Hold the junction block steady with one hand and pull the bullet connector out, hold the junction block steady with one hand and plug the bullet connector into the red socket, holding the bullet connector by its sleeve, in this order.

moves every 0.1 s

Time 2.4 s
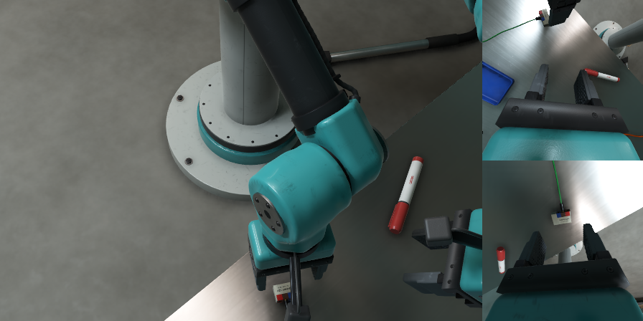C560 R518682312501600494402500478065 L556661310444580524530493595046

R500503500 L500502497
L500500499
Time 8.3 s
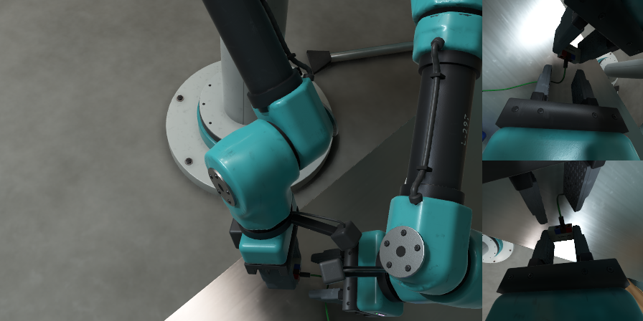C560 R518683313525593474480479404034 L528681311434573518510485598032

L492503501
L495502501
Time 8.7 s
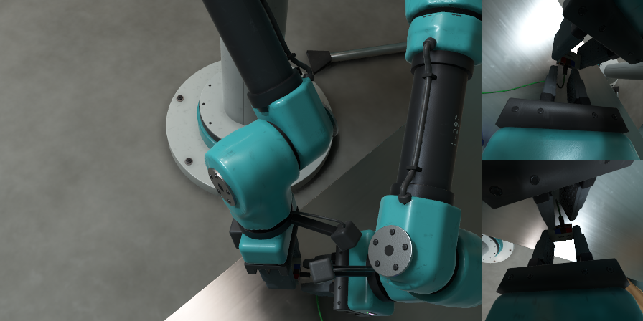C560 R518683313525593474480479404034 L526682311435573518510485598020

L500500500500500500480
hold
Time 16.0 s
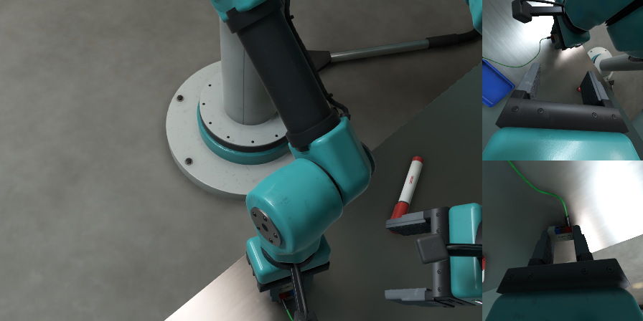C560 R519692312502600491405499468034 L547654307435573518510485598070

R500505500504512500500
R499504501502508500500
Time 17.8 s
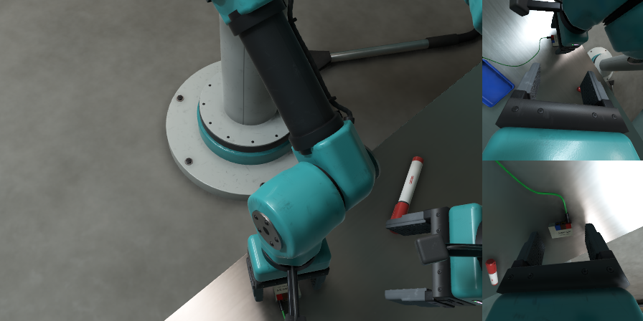C560 R518690312501600493403500478075 L547654307435573518510485598070

R493463501
R490461501
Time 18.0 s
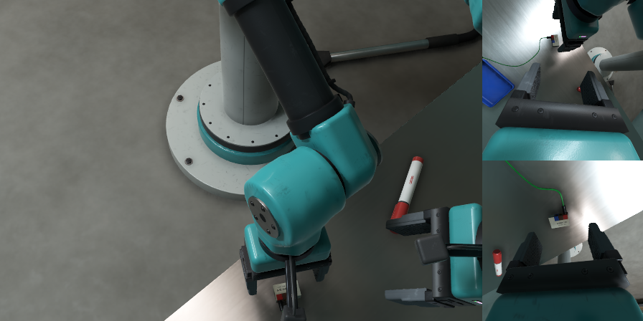C560 R517681312502600493402500478080 L547654307435573518510485598070

R488466501
R488469501
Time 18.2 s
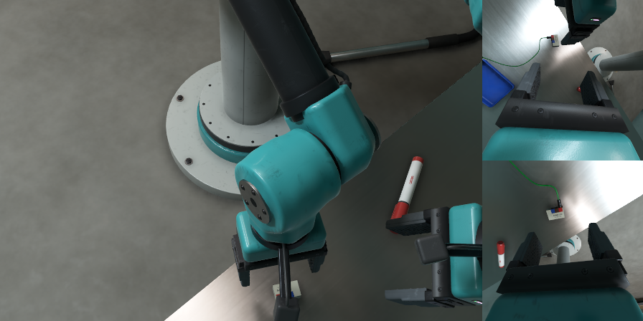C560 R514674312502600493403500478080 L547654307435573518510485598070

R490476501
R493484500
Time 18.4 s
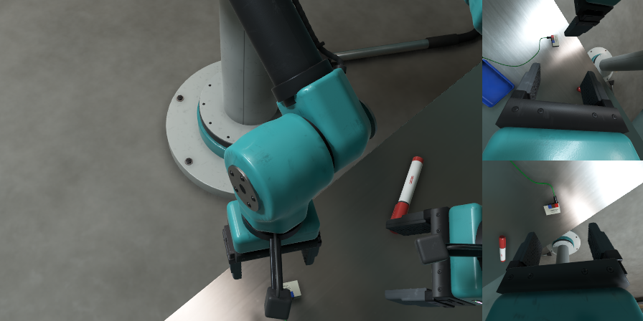C560 R512668313502600493402500478080 L547654307435573518510485598070

R496493500
hold
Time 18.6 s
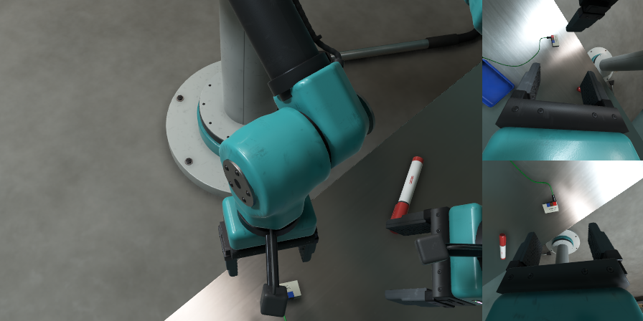C560 R511666312502600493403500478080 L547654307435573518510485598070

hold
hold
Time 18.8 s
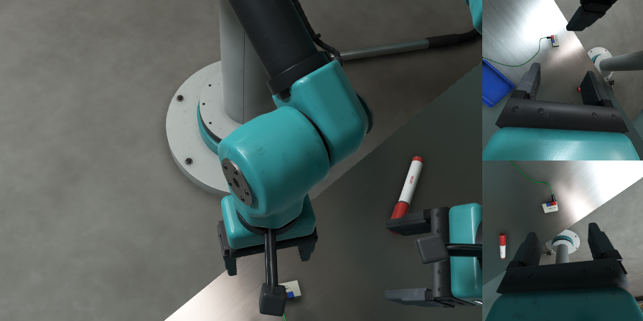C560 R511666313502600493403500478080 L547654307435573518510485598070

R500500500
hold
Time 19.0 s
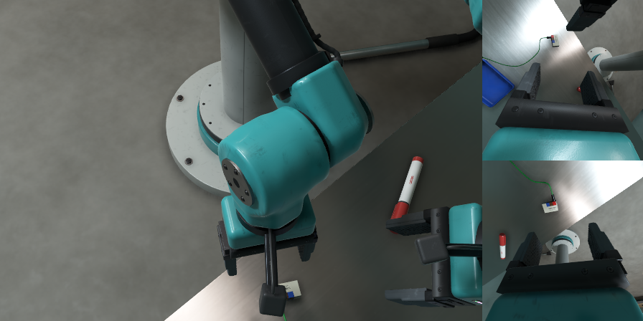C560 R511666313501600493402500478080 L547654307435573518510485598070

hold
hold
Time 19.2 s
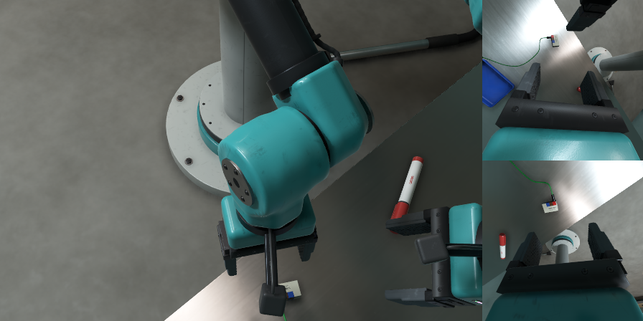C560 R511666313501600493402500478080 L547654307435573518510485598070

hold
hold
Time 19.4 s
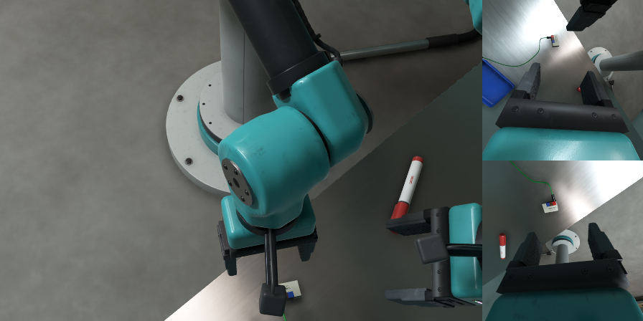C560 R511666313501600493402500478080 L547654307435573518510485598070

done
